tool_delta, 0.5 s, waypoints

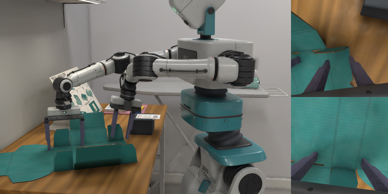R -336 505 1353, 0 100 0, -97 0 -26, 125. L -112 477 1405, -20 98 -5, 94 20 26, 55. Base. Camera 519, 0 21 98, 100 0 0

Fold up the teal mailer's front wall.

R500500521500500500501 L500501530500500500500
